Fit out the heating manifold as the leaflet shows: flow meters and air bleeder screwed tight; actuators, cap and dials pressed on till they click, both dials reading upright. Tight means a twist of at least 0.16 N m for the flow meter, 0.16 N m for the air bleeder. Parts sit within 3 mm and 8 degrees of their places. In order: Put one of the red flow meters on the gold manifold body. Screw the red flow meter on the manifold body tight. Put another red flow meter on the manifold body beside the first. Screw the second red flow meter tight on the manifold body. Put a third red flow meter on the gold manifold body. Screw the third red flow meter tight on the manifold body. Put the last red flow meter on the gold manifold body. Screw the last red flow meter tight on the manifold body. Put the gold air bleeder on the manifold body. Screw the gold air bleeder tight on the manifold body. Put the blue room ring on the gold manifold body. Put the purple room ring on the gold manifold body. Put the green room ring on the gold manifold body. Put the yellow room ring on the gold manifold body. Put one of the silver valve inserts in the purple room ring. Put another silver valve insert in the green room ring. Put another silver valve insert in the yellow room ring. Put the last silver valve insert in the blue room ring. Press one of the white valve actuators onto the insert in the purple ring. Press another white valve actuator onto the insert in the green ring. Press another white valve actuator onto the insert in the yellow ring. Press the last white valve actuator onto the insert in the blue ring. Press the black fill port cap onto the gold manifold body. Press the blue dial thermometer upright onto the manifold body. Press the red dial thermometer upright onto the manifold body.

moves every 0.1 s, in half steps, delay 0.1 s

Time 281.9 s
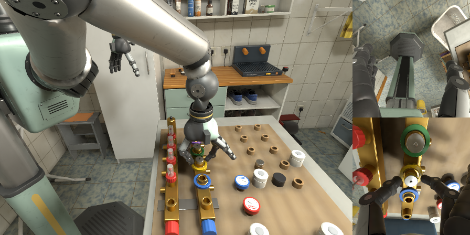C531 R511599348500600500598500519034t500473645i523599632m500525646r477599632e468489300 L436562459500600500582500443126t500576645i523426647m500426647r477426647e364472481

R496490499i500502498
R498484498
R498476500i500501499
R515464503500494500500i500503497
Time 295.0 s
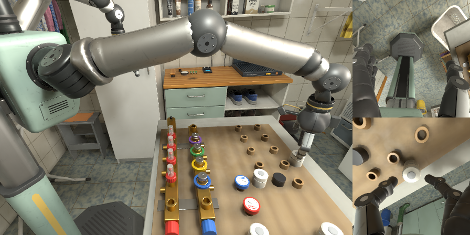C531 R595604361499600500553500585049t500466645i523602629m500533646r477603629e513514360 L436562459500600500582500443126t500576645i523426647m500426647r477426647e364472481

R496524499
R496516499
R496508499
hold
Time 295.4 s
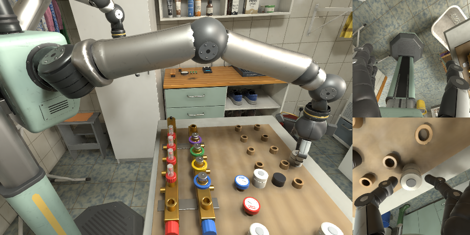C531 R595610361499600500553500585049t500466645i523602629m500533646r477603629e514518360 L436562459500600500582500443126t500576645i523426647m500426647r477426647e364472481

hold
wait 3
R494496499
hold
hold
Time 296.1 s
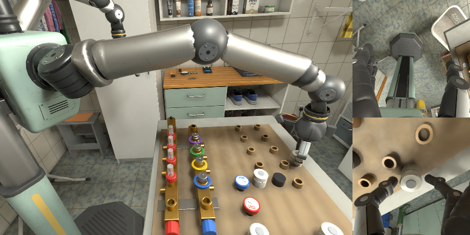C531 R595611361499600500553500585049t500466645i523602629m500533646r477603629e514518360 L436562459500600500582500443126t500576645i523426647m500426647r477426647e364472481

hold
Rt500504500m500496500
Rt500507500m500493500
Rt500505500m500495500
Rt500505500m500496500
Rt500505500m500496500
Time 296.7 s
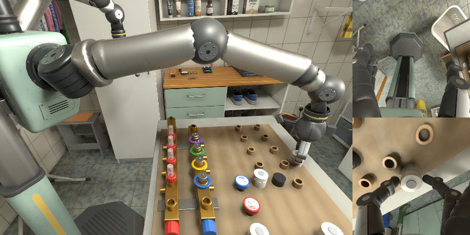C531 R595611361499600500553500585040t500470645i523602629m500528646r477603629e514518360 L436562459500600500582500443126t500576645i523426647m500426647r477426647e364472481

Rt500502500m500497500
Rt500512496i500497503m500481494r500498502
Rt500522492i500494505m500467486r500495504
Rt500527489i500494505m500462481r500493506
Rt500525490i500494505m500464482r500494505
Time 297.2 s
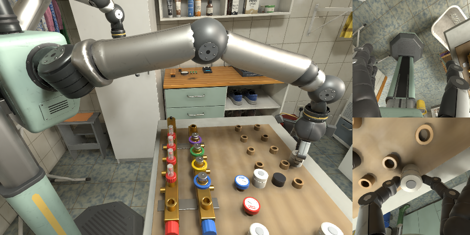C531 R595611361499600500553500585033t500473644i523600631m500524646r477601631e514518360 L436562459500600500582500443126t500576645i523426647m500426647r477426647e364472481

R494492499i500494505m500464483r500494505
R494488499t500524491i500493505m500465484r500494505
R496482501i500494505r500494504
R496476499t500523492m500466485
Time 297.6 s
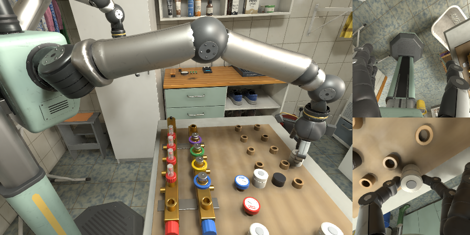C531 R595610361499600501553500585032t500474644i523593637m500524646r477593637e513517360 L436562459500600500582500443126t500576645i523426647m500426647r477426647e364472481

R476466503500504500500i500497502r500497502
R449454510500512500500t500522492i500499501r500496503
R424450516500516500500
R409456517500516500500m500467485r500499501
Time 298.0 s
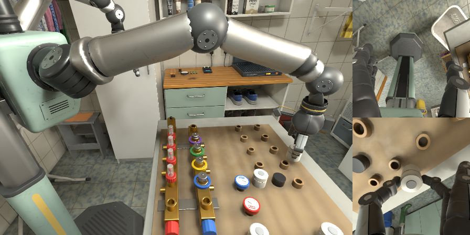C531 R591603362500600501556500583033t500474644i523587641m500524646r477588640e511508356 L436562459500600500582500443126t500576645i523426647m500426647r477426647e364472481

R402462519498516500500r500502499
R400466521498516502500m500467486
R400470521500514502500
R398470521500514502500
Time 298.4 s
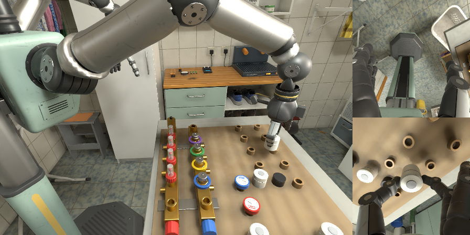C531 R571595366500600500565500576033t500474644i523589640m500524646r477588641e503495340 L436562459500600500582500443126t500576645i523426647m500426647r477426647e364472481

R396470522500516502500
R396472522498516502500
R398476521498514502500
R396478522500514502500e469486464
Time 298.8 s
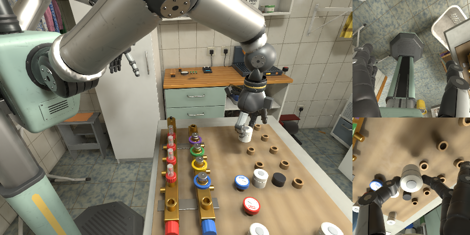C531 R550589371500600500573499568033t500474644i523589640m500524646r477589640e494491326 L436562459500600500582500443126t500576645i523426647m500426647r477426647e364472481

R396480522500516502500e470486466
R398482521500516502500e473490473
R400486521500516502500
R406490520500516502500
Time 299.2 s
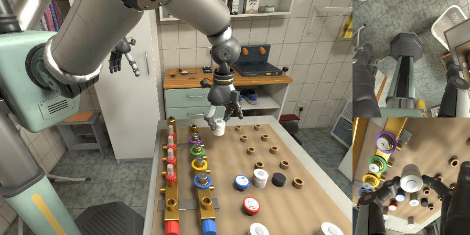C531 R528585376500600500581500559033t500474644i523589640m500524646r477589640e487488318 L436562459500600500582500443126t500576645i523426647m500426647r477426647e364472481

R426500517500512502500
R447510512500506502500
R468510505500504502500
R486504501500502500500
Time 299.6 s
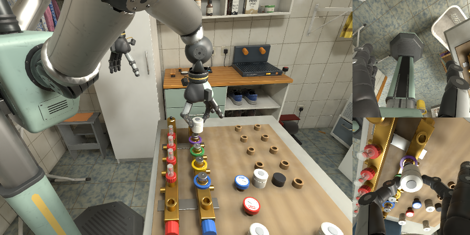C531 R511586379500600500586500552033t500474644i523589640m500524646r477589640e485489314 L436562459500600500582500443126t500576645i523426647m500426647r477426647e364472481

R496500501500500500500
hold
hold
hold
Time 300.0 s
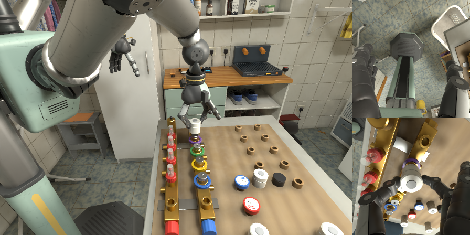C531 R511586380500600500586500551033t500474644i523589640m500524646r477589640e485489314 L436562459500600500582500443126t500576645i523426647m500426647r477426647e364472481

hold
R498498498
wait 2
R498498500
R498504498
R499508496
R499508496
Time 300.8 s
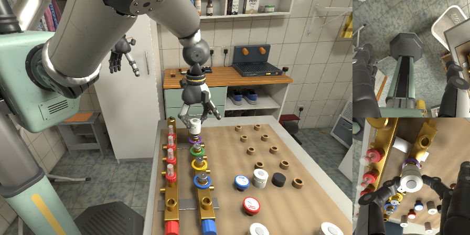C531 R511587380500600500586500551033t500474644i523589640m500524646r477589640e485490314 L436562459500600500582500443126t500576645i523426647m500426647r477426647e364472481

R498508498
R498508498
R498508498
R498506498
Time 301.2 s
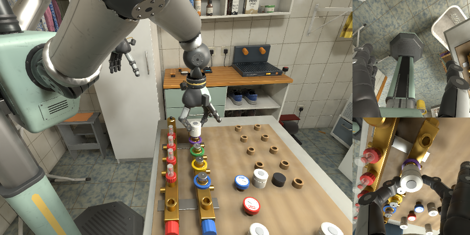C531 R511590379500600500586500551033t500474644i523589640m500524646r477589640e486491314 L436562459500600500582500443126t500576645i523426647m500426647r477426647e364472481

R496508499
R496508499
R496508499
R498508500
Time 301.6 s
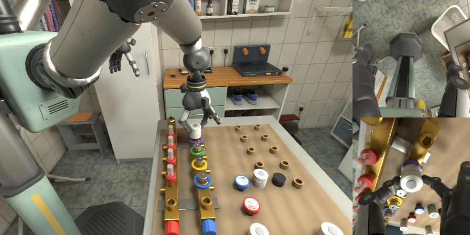C531 R511592379500600500586500551033t500474644i523589640m500524646r477589640e487492314 L436562459500600500582500443126t500576645i523426647m500426647r477426647e364472481

R498508500
R498506498
R496506499
R496506499
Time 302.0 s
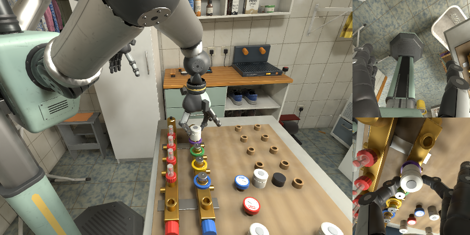C531 R511594379500600500586500551033t500474644i523589640m500524646r477589640e488493315 L436562459500600500582500443126t500576645i523426647m500426647r477426647e364472481

R496506499
R498498498
hold
hold
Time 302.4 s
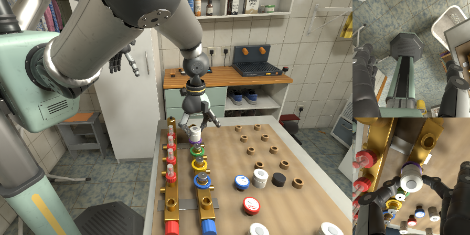C531 R511595379500600500586500551033t500474644i523589640m500524646r477589640e488493315 L436562459500600500582500443126t500576645i523426647m500426647r477426647e364472481

hold
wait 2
R498504500
R498512500
R498518498
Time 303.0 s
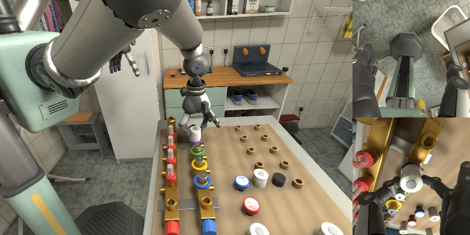C531 R511595379500600500586500551032t500474644i523589640m500524646r477589640e488494315 L436562459500600500582500443126t500576645i523426647m500426647r477426647e364472481

R498522498
R498526500
R498526500t500523492m500465485
Rt500525491m500463483
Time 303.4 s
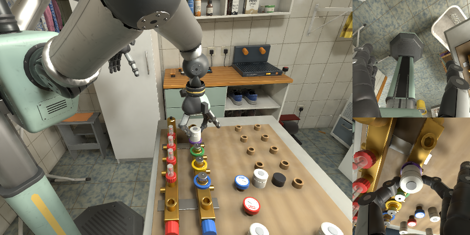C531 R511596379500600500586499551032t500474643i523589640m500524645r477589640e489494315 L435562459500600500582500443126t500576645i523426647m500426647r477426647e365472481

R498522498t500527490m500461482
R498512498m500461481
R498504498
R498498498
R498494498
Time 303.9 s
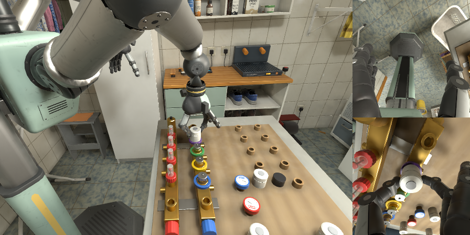C531 R511595379500600500586500551032t500474644i523589640m500524645r477589640e489494315 L436562459500600500582500443126t500576645i523426647m500426647r477426647e365472481

R496494499
R496494499
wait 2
Rt500514496m500479493
Rt500499500m500499500
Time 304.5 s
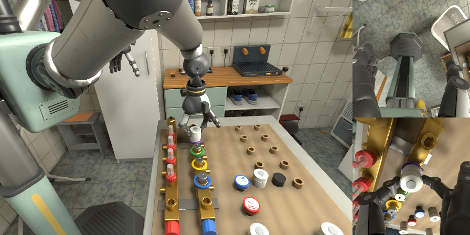C531 R511595379500600500586500551033t500474644i523589640m500524646r477589640e488494314 L436562459500600500582500443126t500576645i523426647m500426647r477426647e364472481

Rm500501500
hold
Rt500500499
Rt500499500m500500499
Rt500495500i500501499m500504500r500501499
Rt500493500i500507495m500506500r500507495
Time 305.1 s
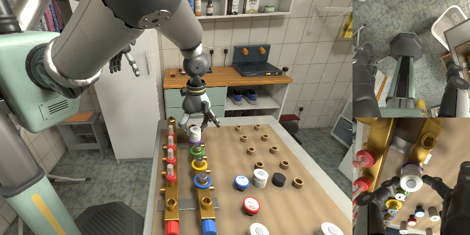C531 R511595379500600500586500551038t500471644i523589640m500527646r477589640e488494314 L436562459500600500582500443126t500576645i523426647m500426647r477426647e364472481

Rt500494500i500510492r500510492
Rt500497501
R498498500i500507494
Ri500508493m500501501
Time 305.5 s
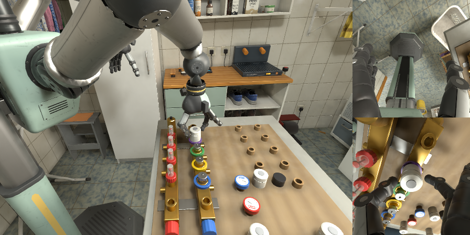C531 R511595379500600500586500551049t500465645i523595636m500532646r477595636e488494314 L436562459500600500582500443126t500576645i523426647m500426647r477426647e364472481

R498496498
R496492499i500504496
R496484499i500504496
R496478499
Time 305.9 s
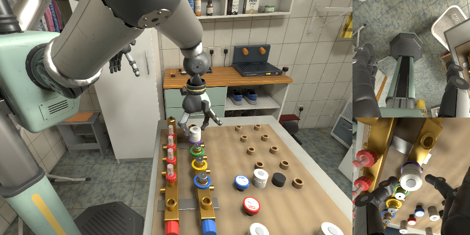C531 R511594379500600500586500551050t500465645i523599632m500533647r477594636e488493314 L436562459500600500582500443126t500576645i523426647m500426647r477426647e364472481

R513476487500494500500i500504496
R541478464500484500500
R565484444500478500500
R579496433500478498500
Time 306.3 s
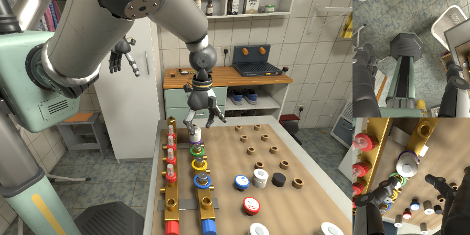C531 R517589374500600500582500558050t500465645i523599632m500533647r477594636e485491313 L436562459500600500582500443126t500576645i523426647m500426647r477426647e364472481

R582508430500478498500
R582514428500478498500
R580518430500478498500e514500515
R580520430500478498500
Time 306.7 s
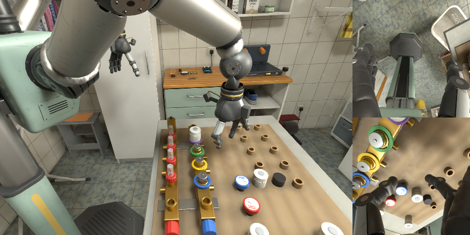C531 R536591359500600501571500570050t500465645i523599632m500533647r477594636e483490312 L436562459500600500582500443126t500576645i523426647m500426647r477426647e364472481

R579524433500480498500
R572528436500480498500
R558530448498484498500
R539530464500488498500
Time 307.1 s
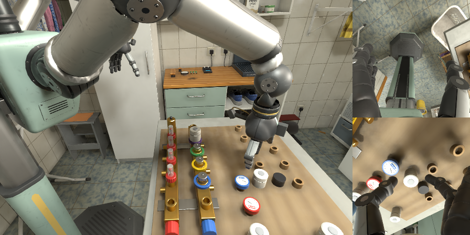C531 R552597345499600501560500580050t500465645i523599632m500533647r477594636e488492316 L436562459500600500582500443126t500576645i523426647m500426647r477426647e364472481

R518522481500494498500
R505508493
hold
hold
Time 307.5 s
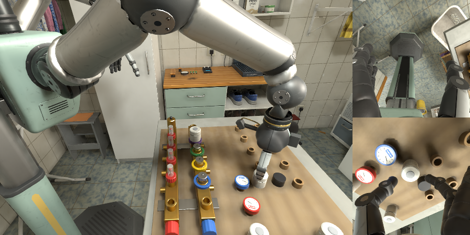C531 R557602341500600500557500583050t500465645i523599632m500533647r477594636e492496318 L436562459500600500582500443126t500576645i523426647m500426647r477426647e364472481

hold
R497514497
R497528497
R495532497
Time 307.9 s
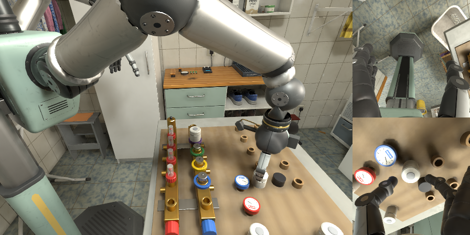C531 R557604341500600500557500582050t500465645i523599632m500533647r477594636e492496318 L436562459500600500582500443126t500576645i523426647m500426647r477426647e364472481

R498526498
R496520501
R496512499
hold
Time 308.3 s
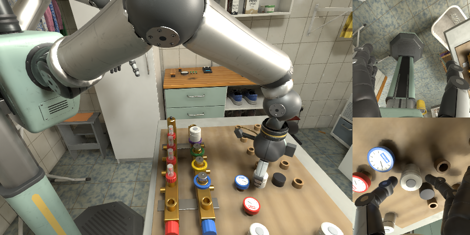C531 R557610341500600500557500582050t500465645i523599632m500533647r477594636e494500317 L436562459500600500582500443126t500576645i523426647m500426647r477426647e364472481

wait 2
Rt500504500i500504497m500496500r500508493
Rt500505500m500495500
Rt500506500m500494500
Rt500506500m500494500r500506495
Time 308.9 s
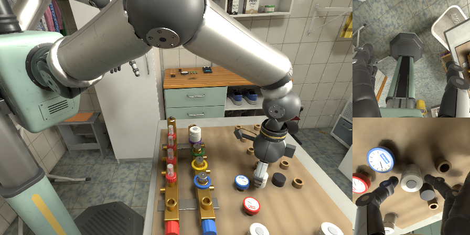C531 R557610341500600500557500582045t500468645i523601630m500531647r477597634e494500317 L436562459500600500582500443126t500576645i523426647m500426647r477426647e364472481

Rt500506500m500494500
Rt500504499m500494499
Rt500513496i500497503m500480493r500499500
Rt500522491i500494505m500467485r500495504
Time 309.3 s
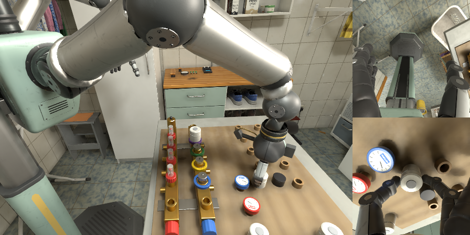C531 R557610341500600500557500582036t500472645i523603629m500526647r477602630e494500317 L436562459500600500582500443126t500576645i523426647m500426647r477426647e364472481

Rt500522491i500494505m500467485r500494505
R498492498t500522492i500494505m500468486r500494505
R498484498t500520493i500494505m500469487r500494505
R496478501i500494505r500493505
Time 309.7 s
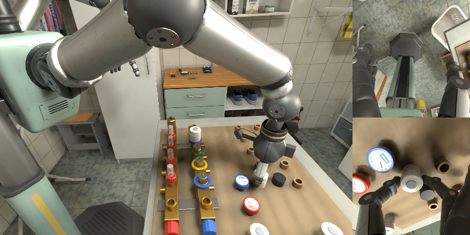C531 R557610341500600500557500582033t500474644i523597634m500525646r477596635e494500317 L436562459500600500582500443126t500576645i523426647m500426647r477426647e364472481

R487464505500504500500i500494504r500493505
R472440513500512500500
R452428523500522500500i500497502r500496502
R430432533500528500500i500496503r500499501e457458481
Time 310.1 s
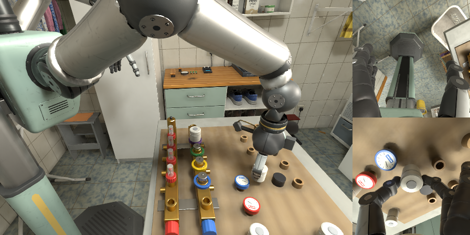C531 R554602342500600500560500580033t500474644i523589640m500525646r477589640e491495316 L436562459500600500582500443126t500576645i523426647m500426647r477426647e364472481

R414442538500532500500r500499501e454462478
R411450541500532500500i500499501m500470488r500498501e456472477
R410458545500532502500i500502499r500500499
R406466546502532502500
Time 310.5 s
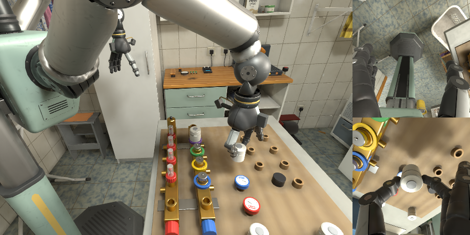C531 R538589350501600500576499564033t500474644i523587642m500525646r477587641e480487311 L436562459500600500582500443126t500576645i523426647m500426647r477426647e364472481

R406476546502532502500
R411484543500532502500
R426498535500528502500
R448512524500520502500
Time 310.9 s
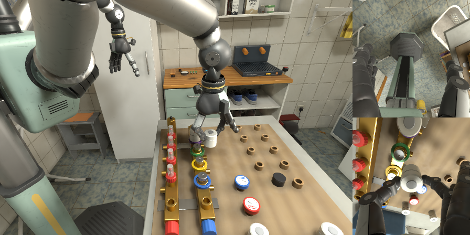C531 R518584360501600500590499544033t500474644i523589640m500525646r477583644e473486306 L436562459500600500582500443126t500576645i523426647m500426647r477426647e364472481

R471514515500510502500
R487508505
hold
hold
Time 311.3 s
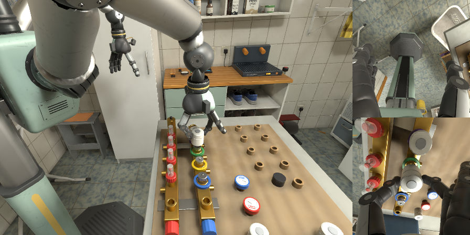C531 R511587364500600500594500535033t500474644i523589640m500525646r477583644e474488305 L436562459500600500582500443126t500576645i523426647m500426647r477426647e364472481

hold
R498500500
R498504500
R498508500
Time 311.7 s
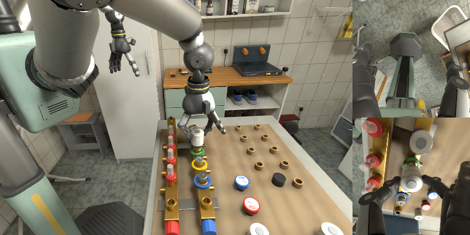C531 R511587364500600500593500536033t500474644i523589640m500525646r477583644e474488305 L436562459500600500582500443126t500576645i523426647m500426647r477426647e364472481

R498510498
R496508499
R496506499
R496508499
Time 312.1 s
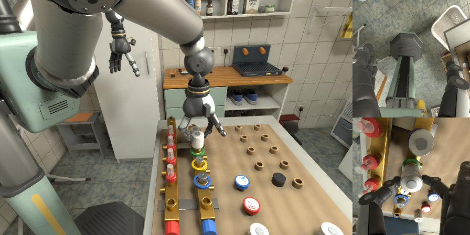C531 R511589364500600500593500536033t500474644i523589640m500525646r477583644e475489305 L436562459500600500582500443126t500576645i523426647m500426647r477426647e364472481

R498508498
R498508500
R498508500
R496508499
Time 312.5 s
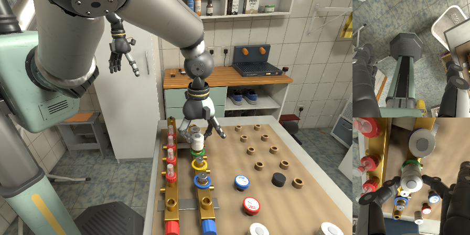C531 R511591364500600500593500536033t500474644i523589640m500525646r477583644e476490305 L436562459500600500582500443126t500576645i523426647m500426647r477426647e364472481

R496506499
R496506499
R498508498
R498508500
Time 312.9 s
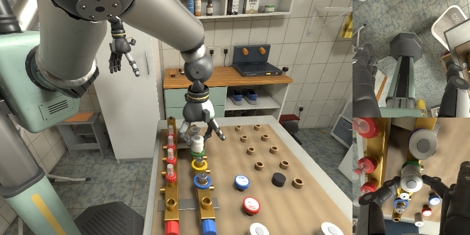C531 R511593364500600500593500536033t500474644i523589640m500525646r477583644e477490305 L436562459500600500582500443126t500576645i523426647m500426647r477426647e364472481

R498506500
hold
R498498498
hold
